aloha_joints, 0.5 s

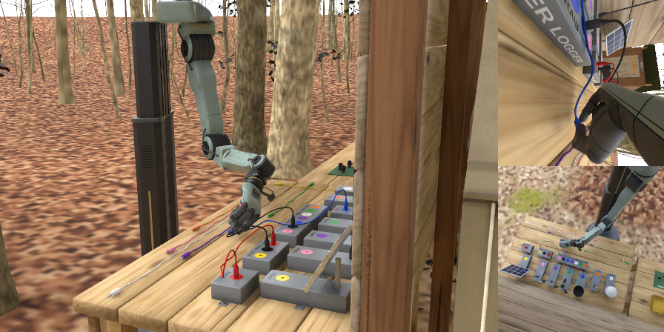R joints 54 14 79 -50 -65 9, 276 -560 26, -65 -28 -71, 38 -92 2, 0, tips 22 43 129, 24 68 131, 8 53 78, -13 50 71. Torso joints 688. Base. Camera 498 -2195 625, -10 97 -23, 100 9 -2
[0.935, 0.251, 1.379, -0.875, -1.133, 0.153, 0.00, 0.022, 0.043, 0.129, 0.024, 0.068, 0.131, 0.008, 0.053, 0.078, -0.013, 0.050, 0.071, 0.688, 0.000, 0.000, 0.000]

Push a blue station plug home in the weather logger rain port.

[0.971, 0.201, 1.676, -0.694, -1.166, -0.191, 0.00, 0.023, 0.048, 0.127, 0.026, 0.063, 0.129, 0.008, 0.054, 0.076, -0.013, 0.051, 0.068, 0.688, 0.000, 0.000, 0.000]
